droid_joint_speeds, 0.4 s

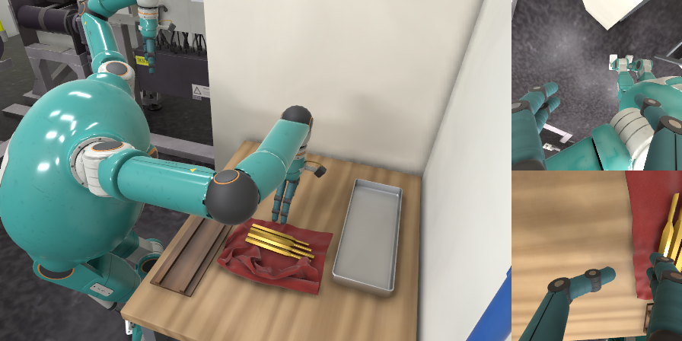R joints 114 78 -78 107 -78 88 3, 499 -244 918, 0 0 -100, -63 -78 0, 48, tips 0 14 129, 12 79 144, -12 79 144. L joints 103 128 -28 134 -30 112 -39, 197 327 1101, -10 -1 -99, -1 -100 1, 106, tips 0 62 145, 12 -61 146, -12 -61 146. Torso joints 386. Base. Camera 209 -950 1583, 21 77 -60, 97 -26 1

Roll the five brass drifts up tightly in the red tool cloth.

[0.04, 0.03, -0.11, 0.02, -0.01, -0.09, -0.02, 0.62, 0.000, 0.000, 0.000, 0.000, 0.000, 0.000, 0.000, 0.000, 0.000, 0.00, -0.01, 0.03, -0.02, 0.01, 0.02, 0.01, 0.15, 0.000, 0.000, 0.000, 0.000, 0.000, 0.000, 0.000, 0.000, 0.000, -0.006, 0.000, 0.000, 0.000]
